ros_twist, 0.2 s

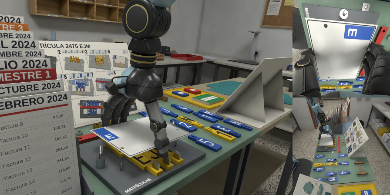R 570 247 76, 7 -1 -100, 96 28 6, 152, tips 0 -93 175, 30 87 177, 0 86 178, -30 86 180. Base. Camera 97 511 335, 82 -49 -29, -49 -87 9

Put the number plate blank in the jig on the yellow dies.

twist: {linear: {x: 0.005, y: 0.003, z: -0.047}, angular: {x: -0.14, y: 0.13, z: 0.00}}
gripper: {position: 0.141}
thumb: {thumb_x: 0.000, thumb_y: 0.000, thumb_z: 0.000}
index: {index_x: 0.000, index_y: 0.000, index_z: 0.000}
middle: {middle_x: 0.000, middle_y: 0.000, middle_z: 0.000}
ring: {ring_x: 0.000, ring_y: 0.005, ring_z: -0.005}
cmd_vel: {linear: {x: 0.000, y: 0.000}, angular: {z: 0.00}}
